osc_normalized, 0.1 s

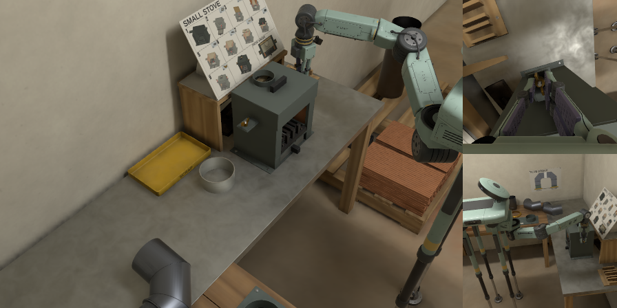R 798 -128 231, 0 1 -100, -96 29 0, 16. Base. Camera 20 1135 1266, 48 -52 -71, -76 -65 -4

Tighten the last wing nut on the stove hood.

[0.000, 0.000, 0.000, 0.000, 0.000, 0.000, 1.00, 0.000, 0.000, 0.000]
